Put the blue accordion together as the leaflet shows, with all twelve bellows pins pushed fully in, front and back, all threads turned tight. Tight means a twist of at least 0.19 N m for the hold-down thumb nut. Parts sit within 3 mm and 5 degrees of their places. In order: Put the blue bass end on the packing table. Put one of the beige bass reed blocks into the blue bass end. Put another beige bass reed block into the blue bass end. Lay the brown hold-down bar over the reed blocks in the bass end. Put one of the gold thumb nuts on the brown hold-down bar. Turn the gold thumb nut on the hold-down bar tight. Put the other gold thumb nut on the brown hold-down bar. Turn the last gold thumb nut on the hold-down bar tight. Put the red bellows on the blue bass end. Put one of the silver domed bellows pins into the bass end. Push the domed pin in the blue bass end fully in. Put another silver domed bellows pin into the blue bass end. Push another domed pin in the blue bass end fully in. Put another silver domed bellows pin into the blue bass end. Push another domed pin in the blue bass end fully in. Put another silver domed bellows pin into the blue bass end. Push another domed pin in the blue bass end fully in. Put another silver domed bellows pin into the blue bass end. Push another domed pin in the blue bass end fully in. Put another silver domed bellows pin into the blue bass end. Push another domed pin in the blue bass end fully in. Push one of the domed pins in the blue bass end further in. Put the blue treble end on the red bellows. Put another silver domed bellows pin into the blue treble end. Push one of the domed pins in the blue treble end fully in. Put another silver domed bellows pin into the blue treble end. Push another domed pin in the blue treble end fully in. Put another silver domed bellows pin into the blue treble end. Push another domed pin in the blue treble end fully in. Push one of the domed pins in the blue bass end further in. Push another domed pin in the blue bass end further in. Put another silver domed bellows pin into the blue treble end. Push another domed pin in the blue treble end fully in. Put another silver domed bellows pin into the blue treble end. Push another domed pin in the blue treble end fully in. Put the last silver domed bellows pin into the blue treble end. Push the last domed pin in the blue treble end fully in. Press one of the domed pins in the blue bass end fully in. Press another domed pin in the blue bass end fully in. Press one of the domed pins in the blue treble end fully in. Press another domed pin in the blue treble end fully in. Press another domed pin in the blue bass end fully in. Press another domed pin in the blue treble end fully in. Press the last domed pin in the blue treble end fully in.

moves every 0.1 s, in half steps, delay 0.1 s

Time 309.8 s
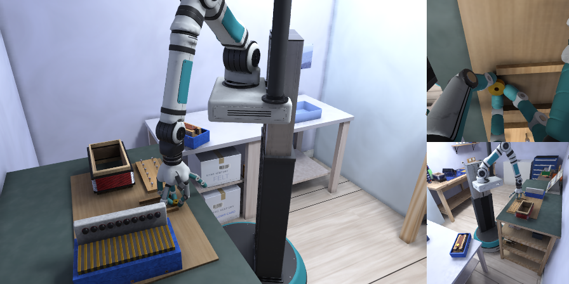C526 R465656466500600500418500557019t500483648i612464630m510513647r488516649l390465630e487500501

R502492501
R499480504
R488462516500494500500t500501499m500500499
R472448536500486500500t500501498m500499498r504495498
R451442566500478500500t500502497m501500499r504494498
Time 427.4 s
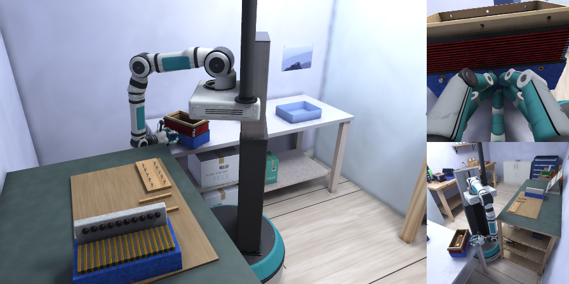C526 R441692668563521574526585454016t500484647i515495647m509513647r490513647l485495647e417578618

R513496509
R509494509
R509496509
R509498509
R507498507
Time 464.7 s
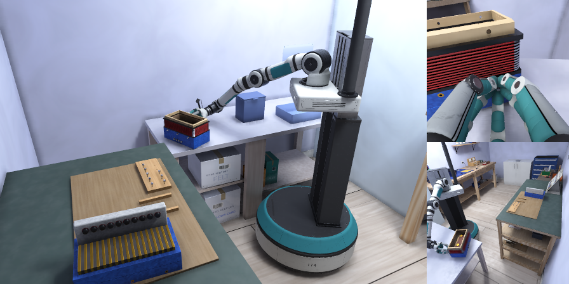C526 R454692721423518439482585549006t500490647i510497648m506510647r493510648l490496648e563618706

Rt500499499i501500499m500501499
R501500498t500499499i501500499m501501499r499501499l498500499
R503500500t500496499i505498499m503504499r497504499l495499499
Rt500495500i507498499m504504500r497503499l493498499
Ri505498499m502502500r498502499l496499499
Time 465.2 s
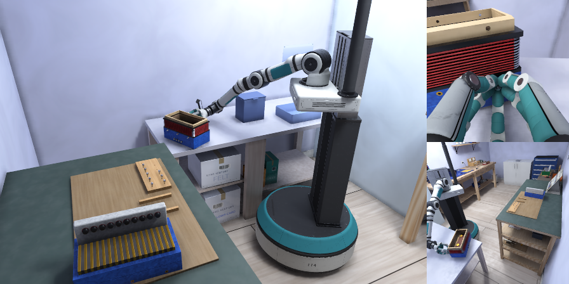C526 R454693721423518439482585549012t500487646i513496647m508512646r491512647l487496647e564620705

R503496500t500498500i502499499
Ri499500500m500499500l501500500
Ri499500500l501500500
R503498500
R510498507r501500500
R517498514
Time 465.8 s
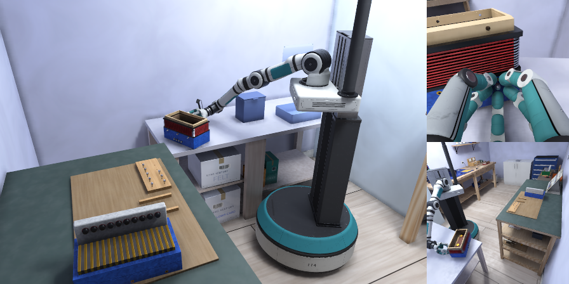C526 R455693722423518439482585549016t500484646i515495646m510513647r490513647l485495647e564620706

R518500513
R517504504
R516510494
R515512489
R506508485
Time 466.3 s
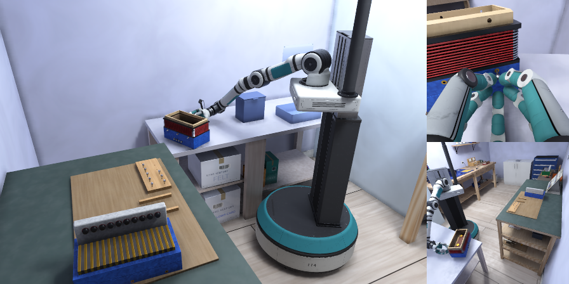C526 R459695723422518440482585549016t500484646i515495646m510513647r491513647l485495647e565618708

R496502485
R493498490
R492494494
R492492494
R493494490
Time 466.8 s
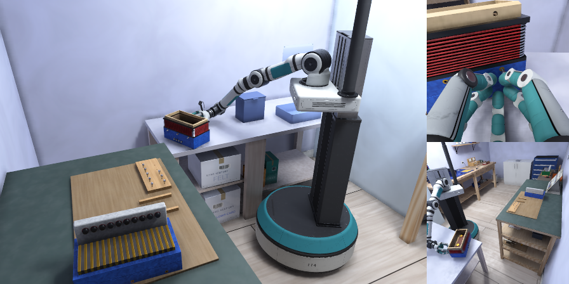C526 R457695721423518440482585549016t500484646i515495646m510513647r491513647l485495647e564618706

hold
Ri501500501
hold
Ri502499502
Ri503499502
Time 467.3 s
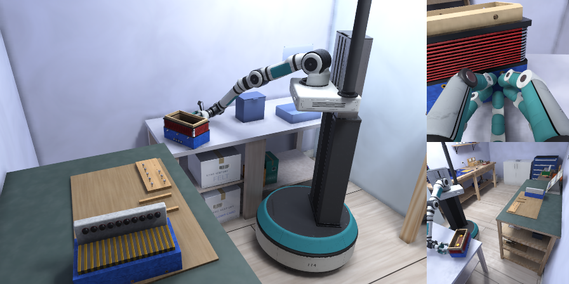C526 R457695720422518440482585549016t500484646i513496646m509513647r491513647l485495647e564618706

R507496505
R516494512i504499502
R531490525i502500501
R546488535i500500499
R553478540503498500500i499500499
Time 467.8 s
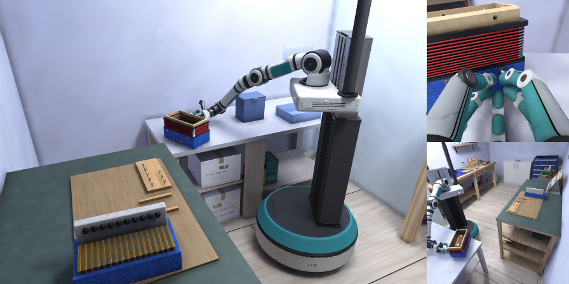C526 R461694724422518440482585549016t500484646i516495648m509513647r491513647l485495647e565613710

R551466536506494499500
R530436516512486496500
R505408489519476494500
R490386459526466491500
R485382431531460490500
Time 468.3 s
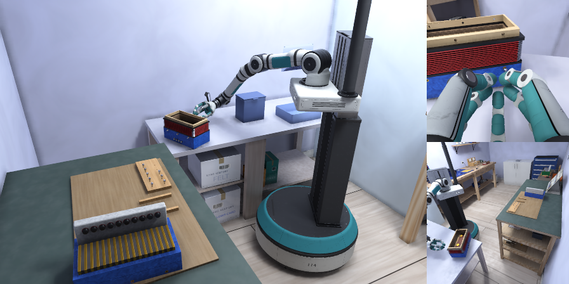C526 R469682729428525435479581554016t500484646i516495647m510513647r491513647l485495647e565596716

R484384408533456492500
R489392391535452493500
R492406377536450494500
R495418366535448495500
R498432358536446498500
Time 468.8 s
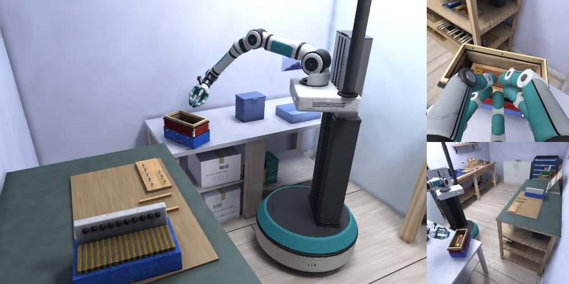C526 R466653701463554424458563565016t500484646i516495647m510513647r491513647l485495647e556556699

R498444354534444500500
R499456350533444502500
R501464351534444504500
R502472349533444506500
R502478349530444506500
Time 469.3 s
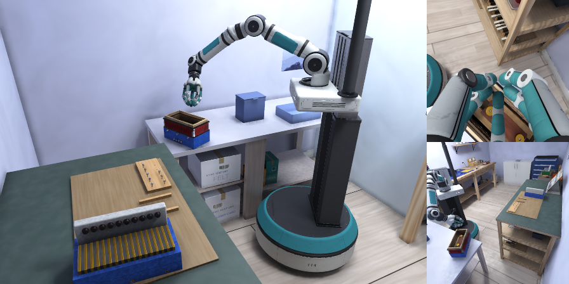C526 R466642667495575433430545555016t500484646i516495647m510513647r491513647l485495647e552542678

R503484347529446508500
R505488349526446511500
R507492348524448512500
R511496350521450512500
R515498351520452514500
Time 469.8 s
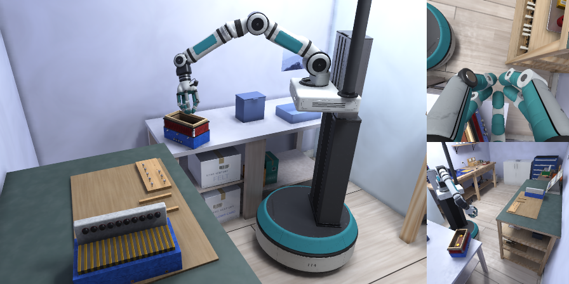C526 R467639627516590459406527523016t500484646i516495647m510513647r491513647l485495647e549538652

R519500352517454514500
R524502353516454516500
R528504353514456515500
R535504353512458514500
R540506357511458515500
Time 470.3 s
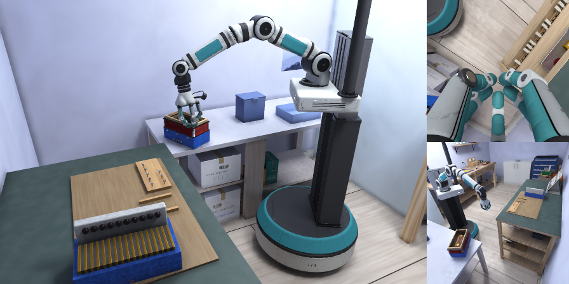C526 R472640583516597484403513480016t500484646i516495647m510513647r491513647l485495647e552542623

R546508359510460517500
R552508361508462516500
R560508364507462515500
R564508369507464515500
R560506388505470513500
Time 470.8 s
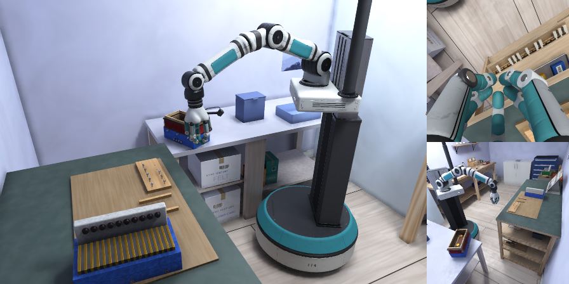C526 R485643545506600497415504447016t500484646i516495647m510513647r491513647l485495647e561548602

R548504419503476510500
R528502454501486506500
R513500482
hold
hold
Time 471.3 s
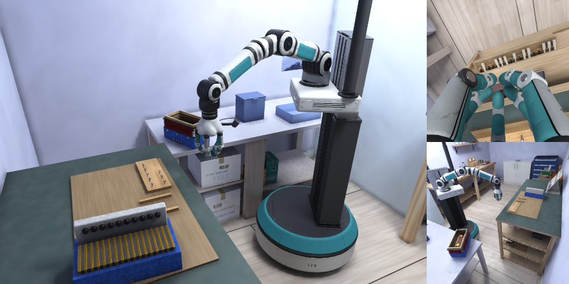C526 R493645530500600501424500435016t500484646i516495647m510513647r491513647l485495647e564551596

hold
hold
R502498504
R504498505
hold
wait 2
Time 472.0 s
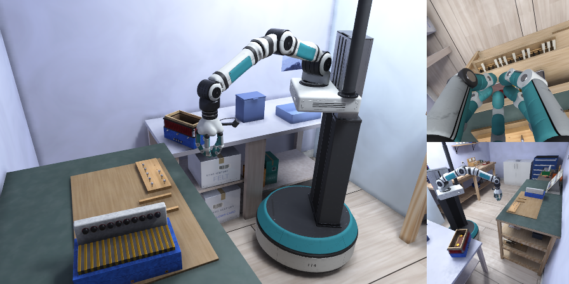C526 R493645530500600500424500435016t500484646i516495647m510513647r491513647l485495647e565550596

B502501500
B509505500
B520511500
R497500500 B530517500
B538521500
B544524501
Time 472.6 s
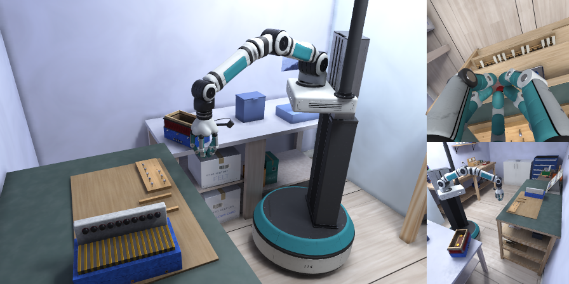C526 R483645526500600500424500435016t500484646i516495647m510513647r491513647l485495647e552551591

B548526501
B549527500
B548527500
B544525501
B538521501
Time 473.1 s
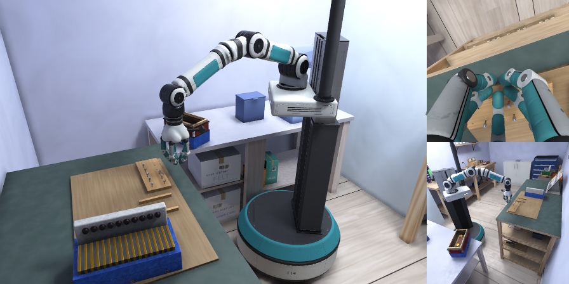C526 R459645516500600500424500435016t500484646i516495647m510513647r491513647l485495647e530551582

B530516500
B520511500
B510506500
hold
hold
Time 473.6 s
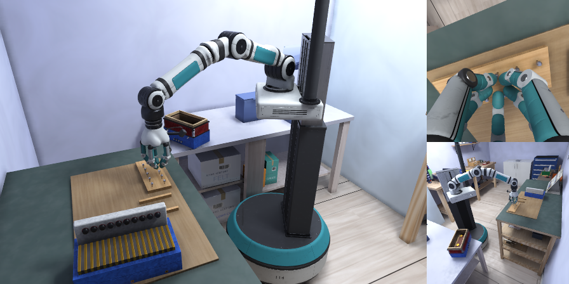C526 R444645509500600500424500435016t500484646i516495647m510513647r491513647l485495647e516550575

hold
hold
hold
hold
hold
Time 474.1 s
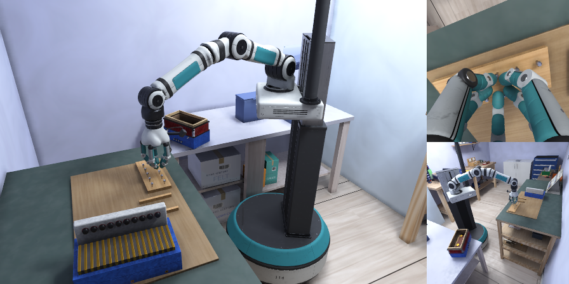C526 R444645509500600500424500435016t500484646i516495647m510513647r491513647l485495647e516551575

R505510503
R505524503
R505530503
R503524502
R503516502
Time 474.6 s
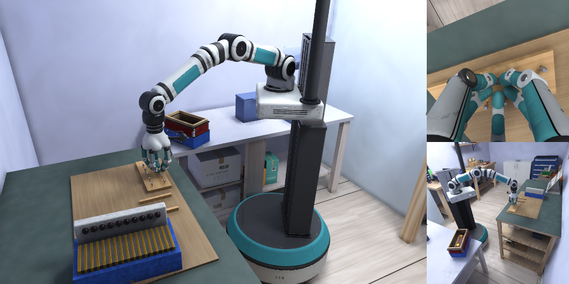C526 R445650509500600500424500435016t500484646i516495647m510513647r491513647l485495647e515553575

R502508504
hold
hold
hold
R503496500t500503500i497501500m498497500r502497500l504501500
Rt500505500i495502500m497496500r503495500l505502500
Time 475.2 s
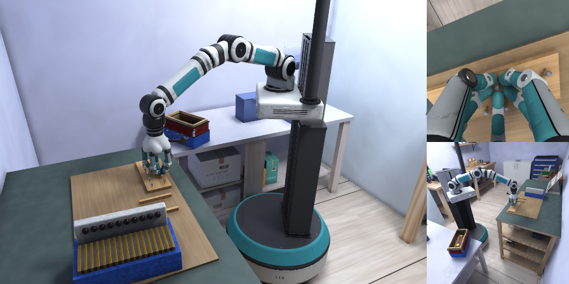C526 R445652510500600500424500435016t500484646i516495647m509513647r491513647l485495647e515553575

Rm497496500l505502500
Rt500505500i495502500m497496500r503495500l506502500
Rt500505500i495502500m497495500r504495500l506502500
Rt500505500i494502499m496495499r504494501l508502501
Rt500502499m498497498r503495499l505502499
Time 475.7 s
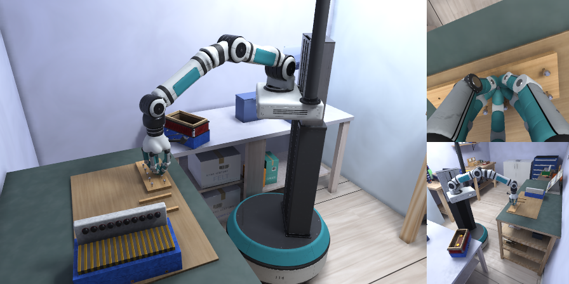C526 R445652509500600500424500435005t500490648i511497648m507509648r494509649l490497649e515553575

Rt500505496i491502494m494493494r506492493l510503493
Rt500510493i486504490m491488490r510487487l516505487
R502498501t500512493i484505488m489486489r511485486l518506486
Ri485506490m491487490
Rt500510494r510486489l517506488
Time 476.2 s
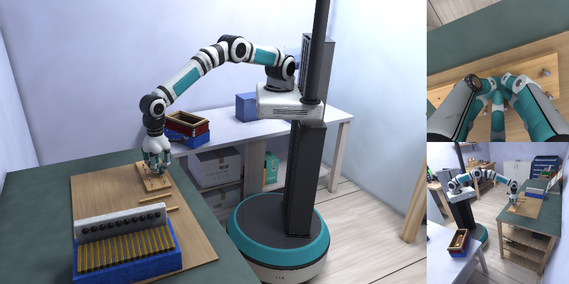C526 R445652509500600500424500435003t500491646i509497646m506508647r495508647l491497648e515553575

hold
hold
R503486502
R503472502
R502450501
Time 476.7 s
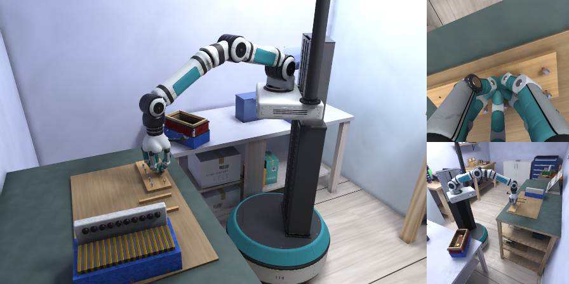C526 R445650509500600500424500435003t500491646i509497647m506508647r495508647l491497647e515553575

R501438506
R491440523498508496500
R480456549496516488500
R462484588492528480500
R451512620489540475500
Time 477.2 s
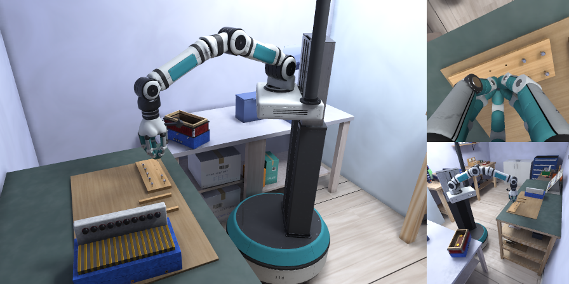C526 R441638519508600497417505444003t500491646i509497647m506508647r495508647l491497647e513546582

R449524641486546471500
R451524644485548470500
R456522648482552470500
R462522650479554471500
R465518652475554473500
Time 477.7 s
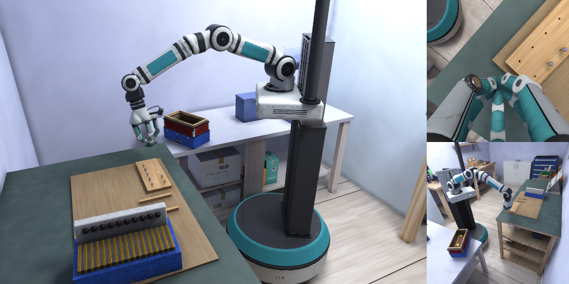C526 R429644557527592472404524484003t500491646i509497647m506508647r495508647l491497647e500546605

R467516653474556474500
R472512654473558476500
R477510653472558478500
R482506654471558479500
R485506656471558482500
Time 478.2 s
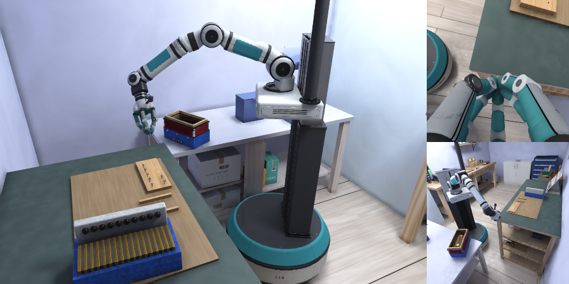C526 R421648596521574436414546525003t500491646i509497647m506508647r495508647l491497647e495548634

R488504656472558485500
R493504655470556486500
R499502654471556489500
R504504653471556492500
R510502652473556493500
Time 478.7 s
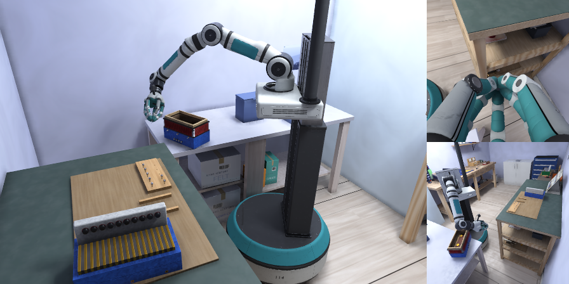C526 R419648637489553416441565548003t500491646i509497647m506508647r495508647l491497647e500551661

R517504652472554495500i486506491r510485489l517507488
R523504651473554496500
R529506648475554497500
R535506645477552498500
R539506635478548499500
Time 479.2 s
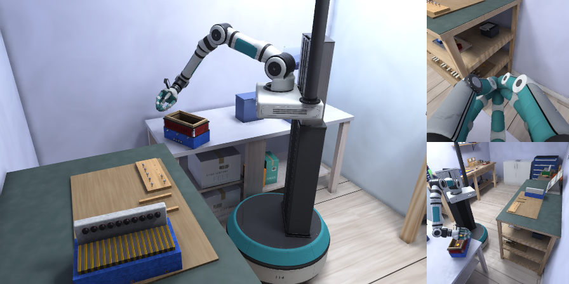C526 R423649674452535419467578553003t500491646i509497647m506508647r495508647l491498647e509553679

R535506606484538501500
R526504570489526502500
R513502534494514501500
R505498511
hold
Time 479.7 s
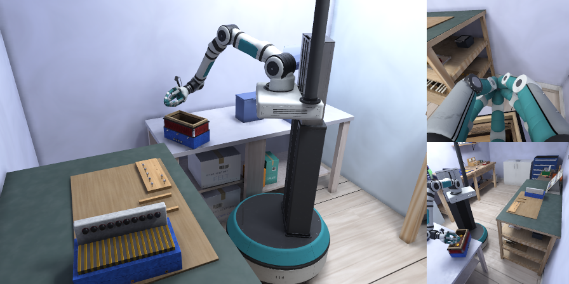C526 R429650695433526431480584551003t500491646i509497647m506508647r495508647l491498647e518556691

hold
R502498497
hold
R501498496
R502498494
hold
R502498497
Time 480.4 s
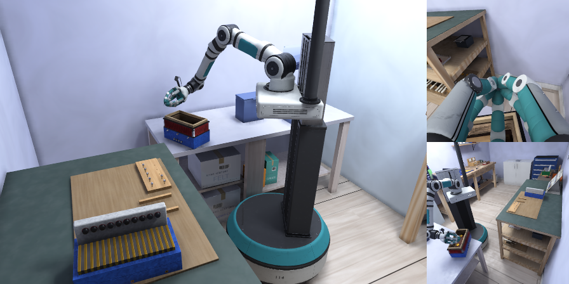C526 R430650694433526431480584551003t500491646i509497647m506508647r495508647l491498647e518556691

hold
hold
B498499500
Rr510485488l518505488 B491495500
B479488500
B466481499
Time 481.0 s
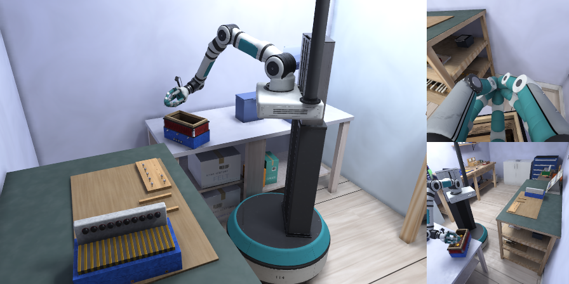C526 R432651695433526431480584551003t500491646i509497647m506508647r495508647l491497647e522556693

B456475499
B450471499
B447469500
B447470500
B451472499
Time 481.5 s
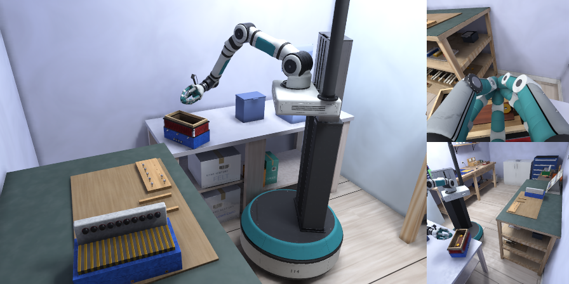C526 R456650706432526431480584551002t500491646i509497647m506508647r495507647l492497647e544556702

Rm491488491l517507488 B457475499
B466480499
B477487500
B490494500
hold
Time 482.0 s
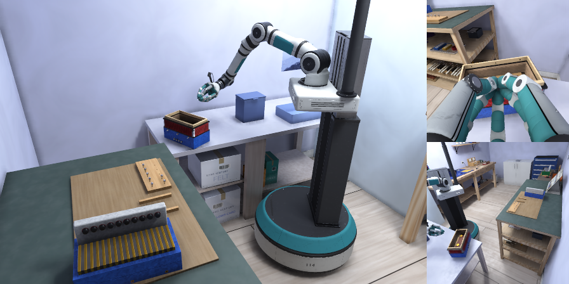C526 R478650716432526431480584551003t500491646i509497647m506508647r495508647l491497647e565556712

hold
hold
hold
hold
hold
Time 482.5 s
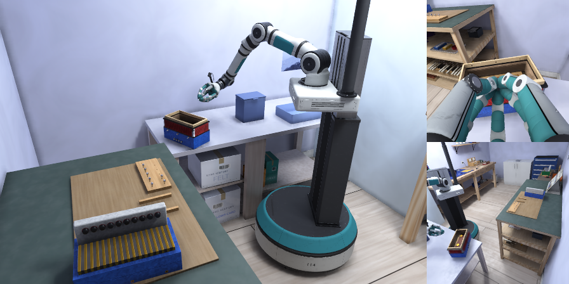C526 R478650716432526431480584551003t500491646i509497647m506508647r495508647l491497647e566556712

hold
R499522502
R498552506
R498592506499500502500
R500620507
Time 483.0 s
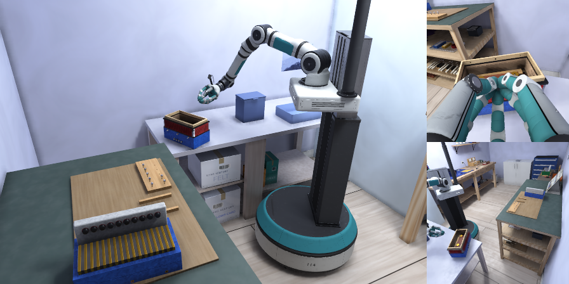C526 R477658717433526431480584551003t500491646i509497647m506508647r495508647l491497647e564566715

R503632500499502502500
R506622492
R503586485
R499548484t500510494i487506492m492487491l518506487
R497518490
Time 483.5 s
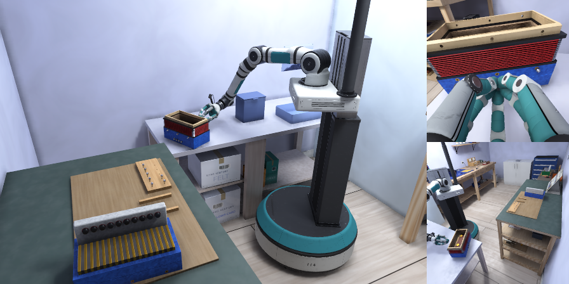C526 R478686716432524431479584550003t500491646i509497647m506508647r494508647l491497647e563589716

R501506496
hold
hold
hold
Ri486505491r510485489l518506488
hold
